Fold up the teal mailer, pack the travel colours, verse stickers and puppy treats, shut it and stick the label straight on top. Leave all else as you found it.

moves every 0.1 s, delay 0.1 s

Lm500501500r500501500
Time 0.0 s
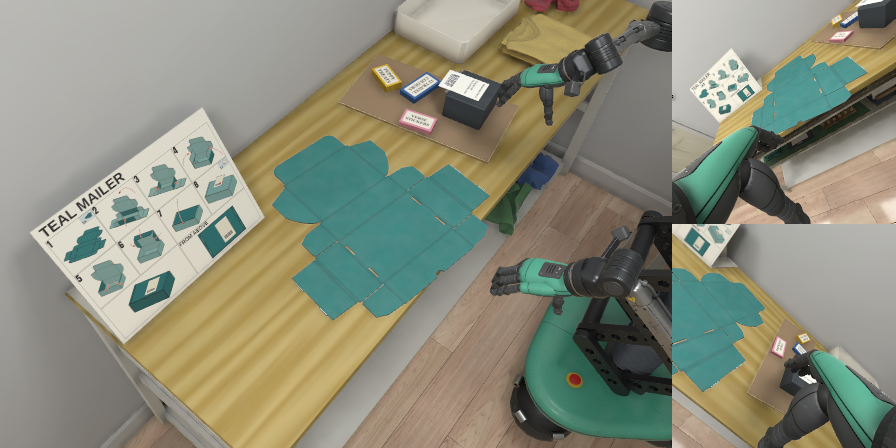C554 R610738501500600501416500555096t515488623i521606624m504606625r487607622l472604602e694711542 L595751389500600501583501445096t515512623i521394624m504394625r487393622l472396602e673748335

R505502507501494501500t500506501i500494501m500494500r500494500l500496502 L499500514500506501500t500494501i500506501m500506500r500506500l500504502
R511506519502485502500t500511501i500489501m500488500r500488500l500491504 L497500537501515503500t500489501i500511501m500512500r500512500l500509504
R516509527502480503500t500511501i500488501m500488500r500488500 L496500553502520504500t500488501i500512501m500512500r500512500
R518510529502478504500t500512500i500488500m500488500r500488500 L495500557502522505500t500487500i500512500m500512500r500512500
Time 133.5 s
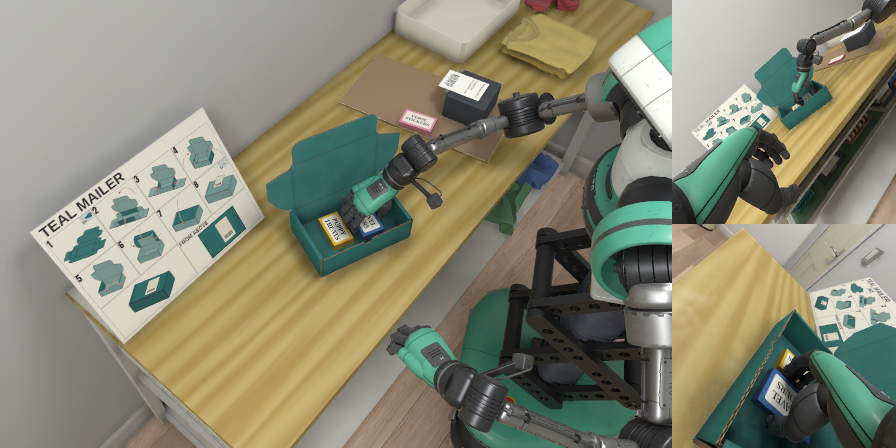C554 R520782452492598515412500452050t516513625i521578626m504577626r488577622l473574609e613747506 L539749357488597523546526415037t515479624i522427625m504427626r488426622l473424609e629741312

R500509501500501500500
R501508501
hold
hold
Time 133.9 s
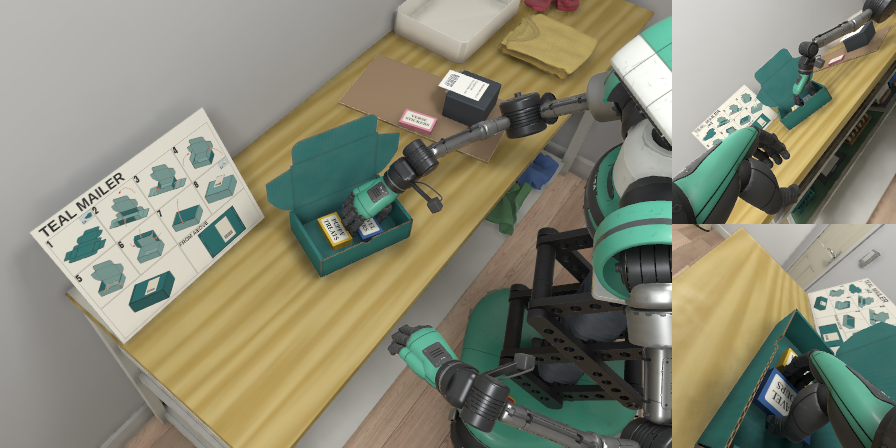C554 R520782452489598515412497453050t516512625i521578626m504577625r488576622l473574609e613748506 L539749357488596523546526415037t515479624i522427625m504427626r488426622l473424609e629741312

R505508503
R508508505
hold
R503507503
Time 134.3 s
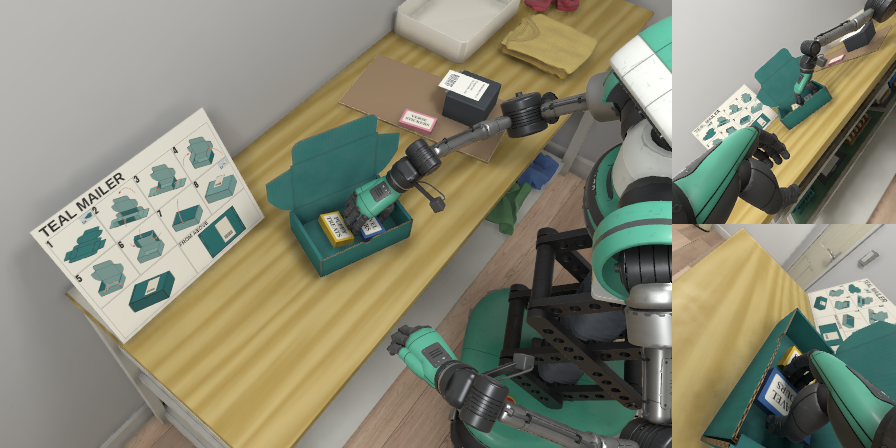C554 R522783453489598515412497453050t516513625i521578626m504577625r488576622l473574609e615748508 L539749357488596523546526415037t515479624i522427625m504427626r488426622l473424609e629741312

hold
hold
hold
Rt499509499m501496499
Rt500503500i500499500m500499500r500499500
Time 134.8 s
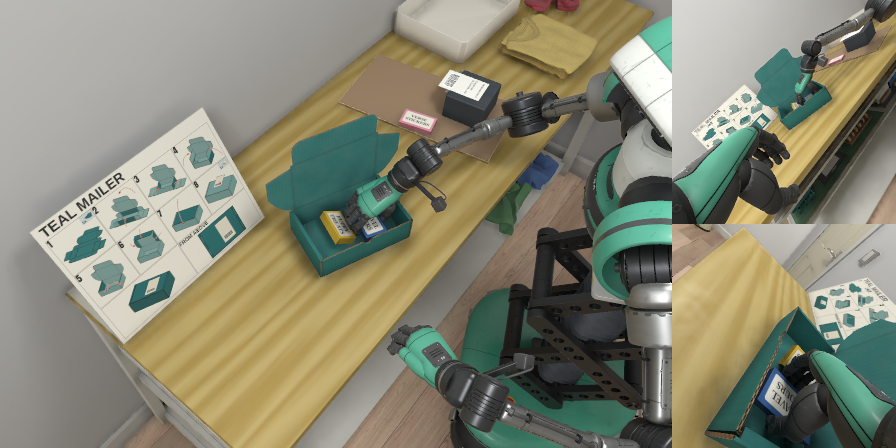C554 R522783453489598515412497453050t516512625i521578626m504576625r488576622l473574609e615748508 L539749357488596523546526415037t515479624i522427625m504427626r488426622l473424609e629741312

Rt500499500i500501500m500501500r500501500l500501500
Ri500502500m500502500r500502500l500502500
Rt500499500i500503500m500503500r500503500l500503500
Rt500499500i500503500m500504500r500503500l500503500
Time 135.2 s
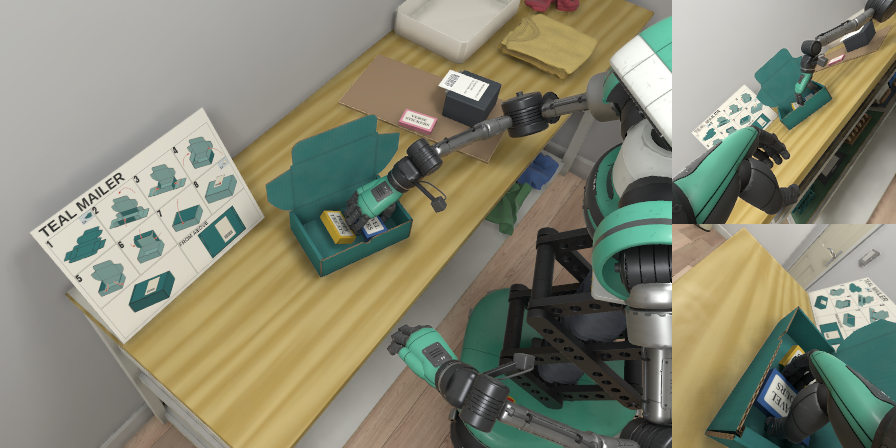C554 R522783453489598515412498453053t516509625i521579626m504576625r488577622l473576609e615748508 L539749357488596523546526415037t515479624i522427625m504427626r488426622l473424609e629741312

Rt500496500i500506500m500510501r500507500l500507500
Rt499495500i500506500m500513501r500508500l500512500
Rt499497500m501513501
Rt499501500m501509501l500504500
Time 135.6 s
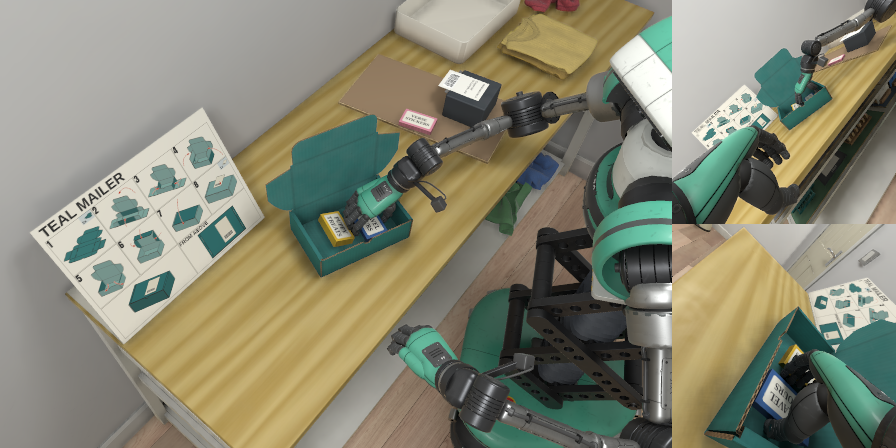C554 R522783453489598515412497453066t516505625i521586626m503587625r487585622l473587609e615748508 L539749357488596523546526415037t515479624i522427625m504427626r488426622l473424609e629741312

R500506501m501505500
Rm501504500
hold
Rm502502501l499501500
hold
Rm502501501
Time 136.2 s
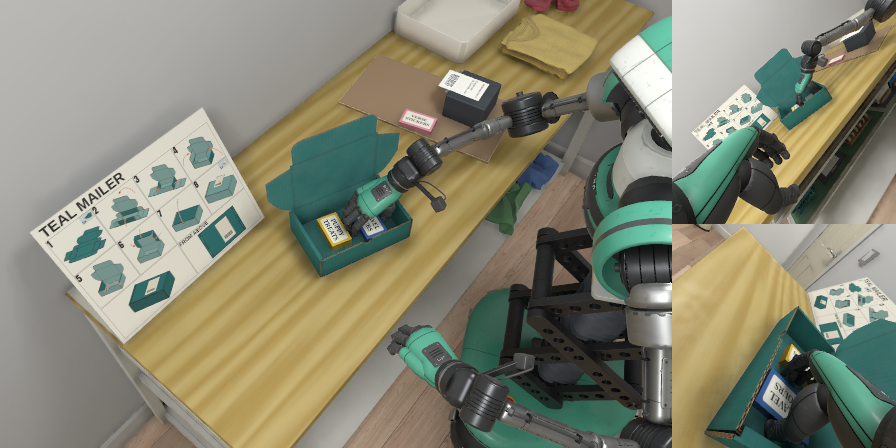C554 R522783453489598515412497453066t515507625i521587626m504589625r487587622l472590609e615748508 L539749357488596523546526415037t515479624i522427625m504427626r488426622l473424609e629741312

hold
R500502500t500496500i500504500m501505500r500505500l500503499
R500480500t500491500i500509500m501511500r500510500l500507497
R501455500m501512500
R506440503500502498500m500504500
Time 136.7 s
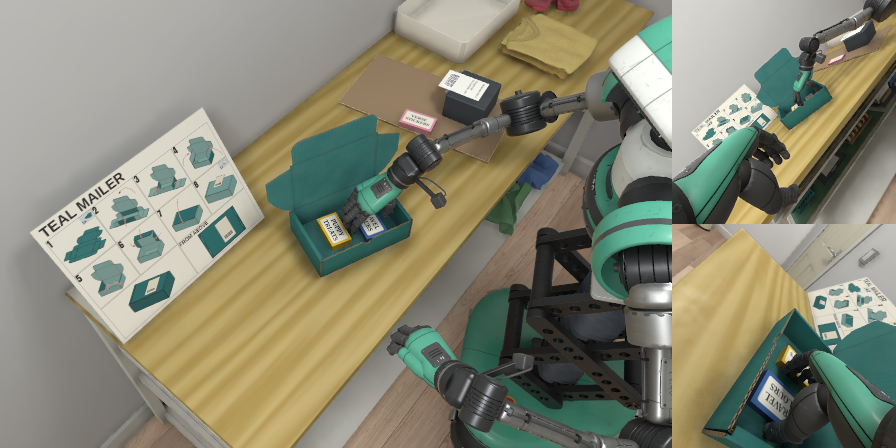C554 R522774453491598515412499453082t515499625i521595626m505598626r487595622l473593608e613746509 L539749357488597523546526415037t515479624i522427625m504427626r488426622l473424609e629742312

R516444507498506498500m499498500
R532461515496512498500
R547480523494518498500m499498500
R555493527493522498500
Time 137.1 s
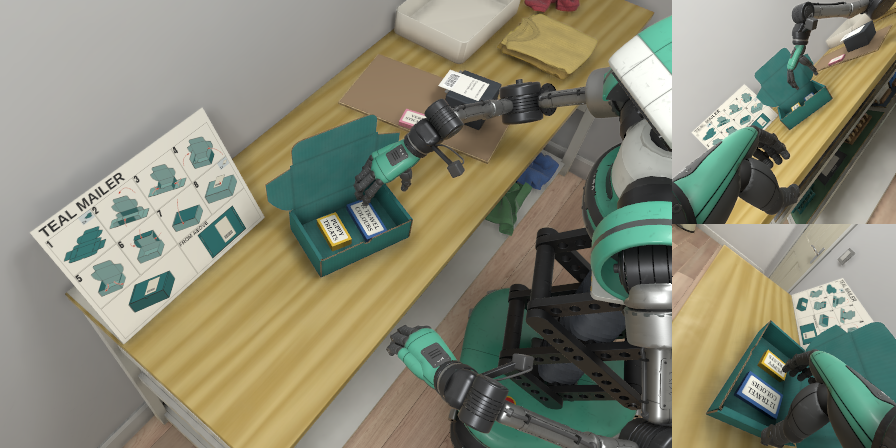C554 R535756459495599510405498469083t515498625i521596626m504597626r487596622l473594608e616744515 L539749357488596523546526415037t515479624i522427625m504427626r488426622l473424609e629741312

R556498528493523497500
R551501531494526497500
R544501534496529497500
R534500536498531497500e522502513
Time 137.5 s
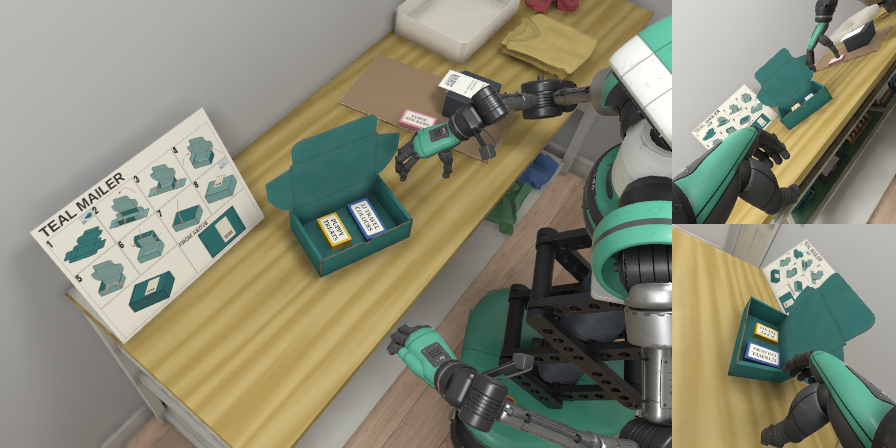C554 R556756472499600502400499506083t515498625i521596626m504596626r487596622l473594608e632750524 L539749357488596523546526415037t515479624i522427625m504427626r488426622l473424609e629741312

R524500537500533496500
R516500537501533496500
R512500535502532496500e499477520
R511501536502533496500e495444542
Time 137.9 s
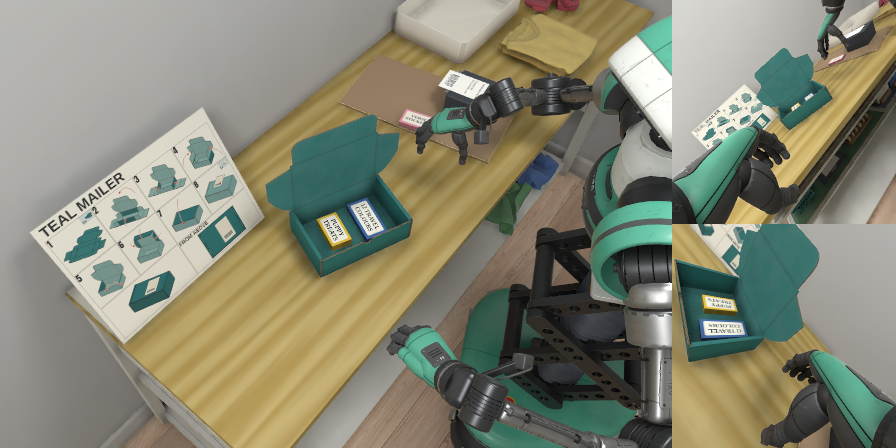C554 R565755487505600501414504551083t515498625i521596626m504596626r487596622l473594608e635746529 L539749357488596523546526415037t515479624i522427625m504427626r488426622l473424609e629742312

R510501539502534496500e496427545
R508501541502534496500e497432532
R504500541502533496500e498442520
R498500541502533496500e496455511
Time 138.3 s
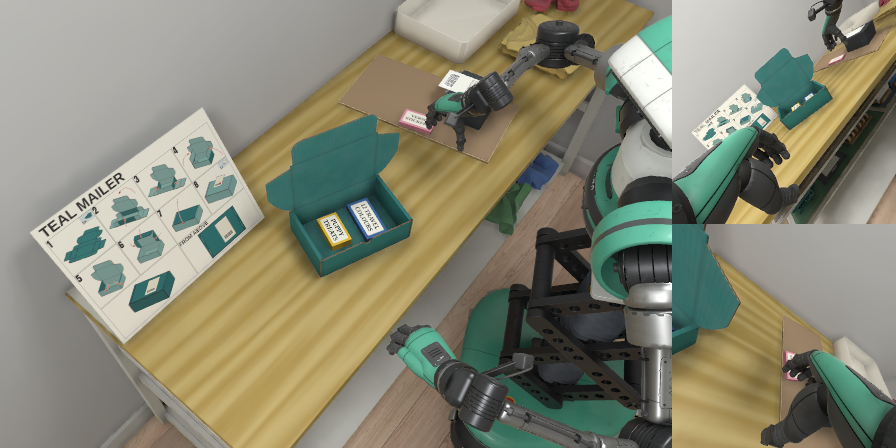C554 R568756503510599501449505586083t515498625i521596626m504596626r487596622l473594608e634718544 L539749357488597523546526415037t515479624i522427625m504427626r488426622l473424609e629742312

R492499542502533497500e493463504
R486501544502533497500e490471500
R481501545502532497500e484477495
R479502545502532497500e481483492
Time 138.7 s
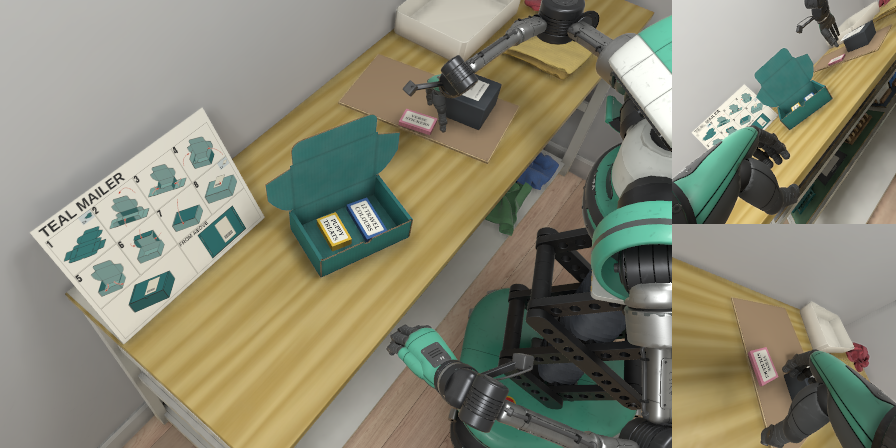C554 R563756522514599497496504600083t515498625i521596626m504596626r487596622l473594608e629705544 L539749357488597523546526415037t515479624i522427625m504427626r488426622l473424609e629742312

R479503544502531498500e479486489
R481511541502529498500e478488487
R484518536502525498500e477491485
R490514522502515499500e484496489
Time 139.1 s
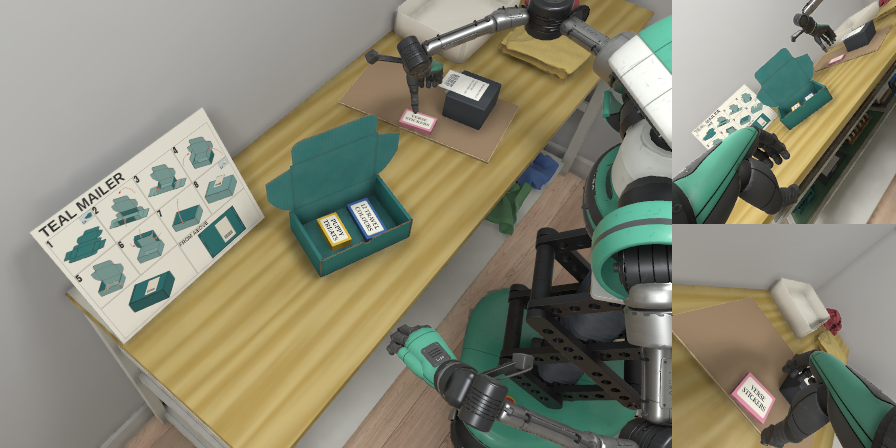C554 R555761539516598492539501592083t515498625i521596626m504596626r487596622l473594608e620700538 L539749357488597523546526415037t515479624i522427625m504427626r488426622l473424609e629742312

hold
hold
hold
hold
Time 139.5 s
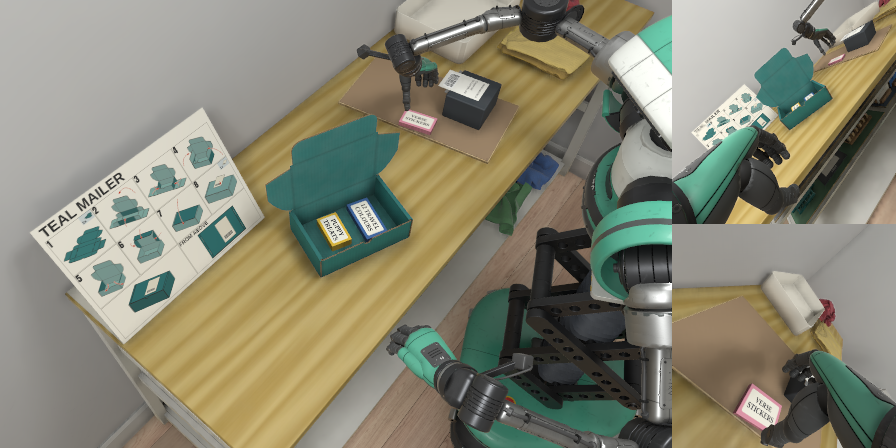C554 R554762541516599493543500590083t515498625i521596626m504596626r487596622l473594608e618699537 L539749357488596523546526415037t515479624i522427625m504427626r488426622l473424609e629741312

hold
R497515497e495500496
R495530494e490503492
R496536495
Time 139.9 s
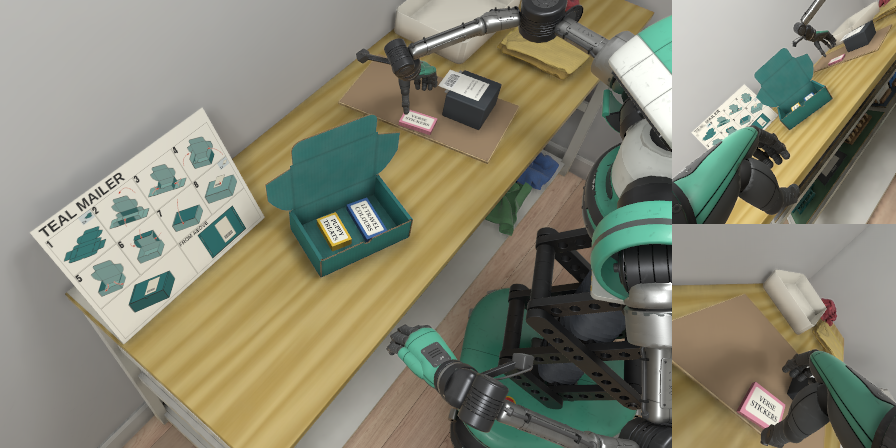C554 R552768540516599493542500591083t515498625i521596626m504596626r487596622l473594607e616700535 L539749357488597523546526415037t515479624i522427625m504427626r488426622l473424609e629741312

R499535498
R500531500
R500525500
R501514500
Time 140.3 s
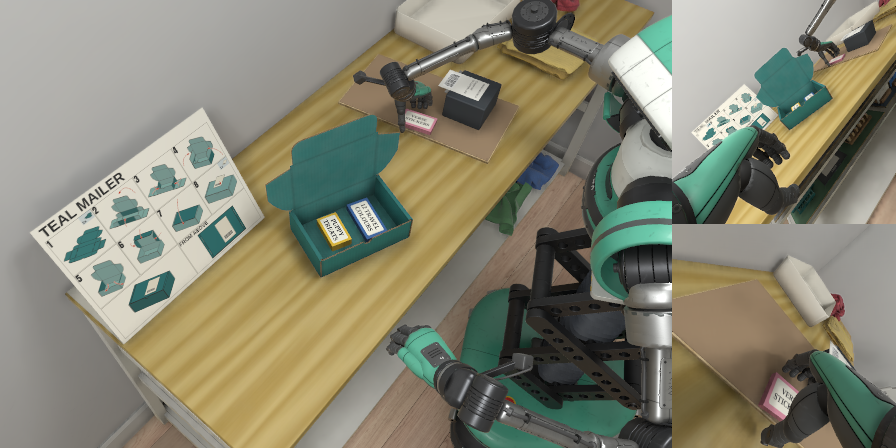C554 R552782540516599493542500591083t515498625i520596626m504596626r487596622l473594607e614706533 L539749357488597523546526415037t515479624i522427625m504427626r488426622l473424609e629741312

R501506500
hold
R501506501498500500500
Rt500501500i501497500m500498500r500498500l500496501
Rt500507500i501492500m500492500r500492500l500491502
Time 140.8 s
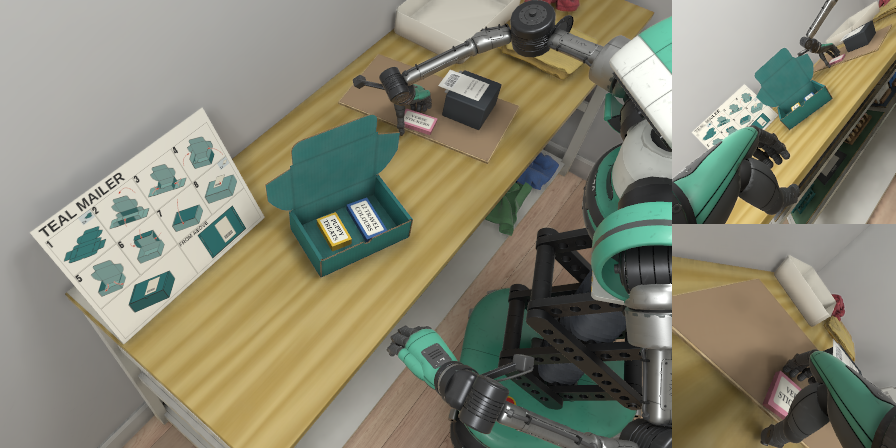C554 R552782539516599495542498591084t515498625i520597625m504596626r487596622l473593608e613706533 L539749357488596523546526415037t515479624i522427625m504427626r488426622l473424609e629741312

Rt500511500i501487500m500488500r500489500l499487501
Rt500510500i501486501m500488500r500489500
Rt500510500i501485501m500488500r500488500l499495498
Rt500509500i501485501m500488500r500488500
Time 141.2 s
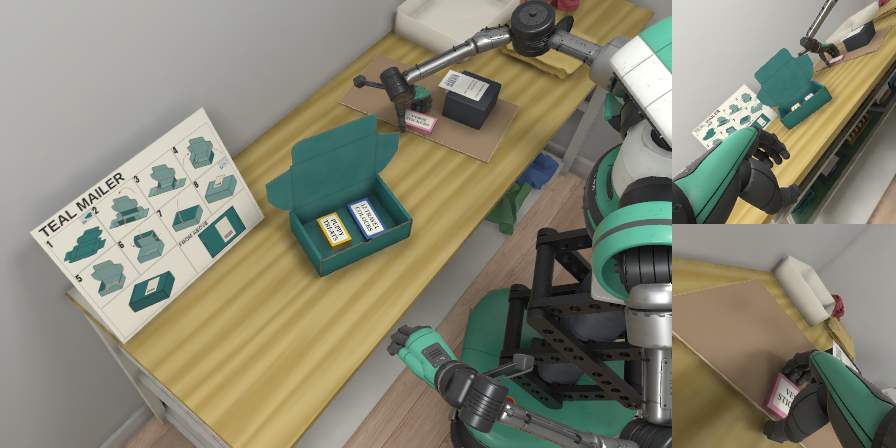C554 R552782540516599495542498591065t515509625i520594625m504583626r487584622l472578610e613706533 L539749357488596523546526415037t515479624i522427625m504427626r488426622l473424609e629741312

R500505498t500509500m500489500r500489500l500495500
Rt500497500m500500499r500501500
hold
hold
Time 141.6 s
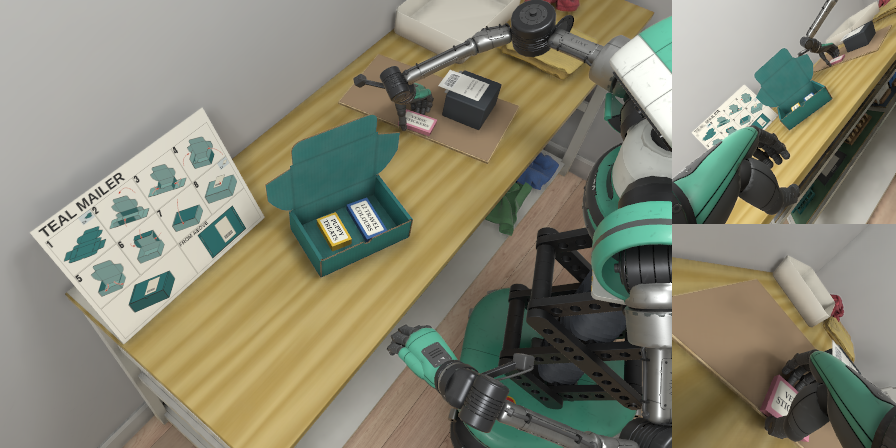C554 R552782540516599495542498591060t516510625i521592625m504578626r487578622l472574609e613706533 L539749357488596523546526415037t515479624i522427625m504427626r488426622l473424609e629741312

hold
Rt500502499i500497500m500499500l500508500
Rt500506500i500494501m500498500r500499500
Rt500511499i500491501m500497500r500498499l500505500
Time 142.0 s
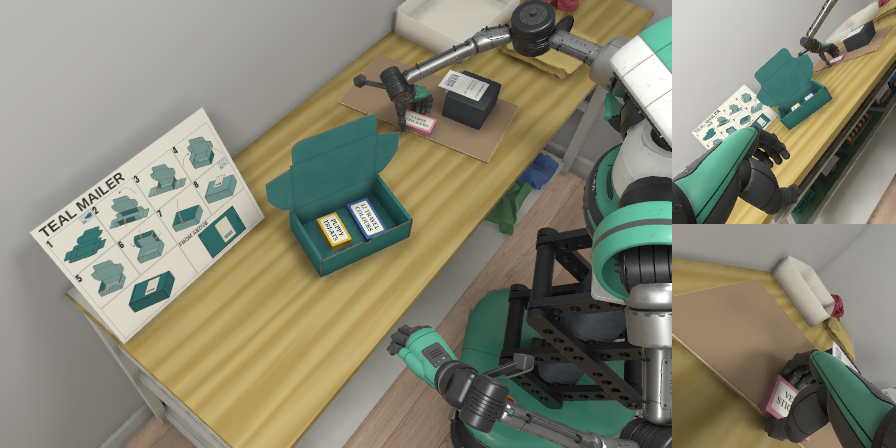C554 R552782540516599495542498591061t515510624i520594625m504578625r487579622l472580609e613706533 L539749357488596523546526415037t515479624i522427625m504427626r488426622l473424609e629741312

Rt500510499
Rt500510499i501487501m500494499l500498500
Rm501493499
Rm501492499
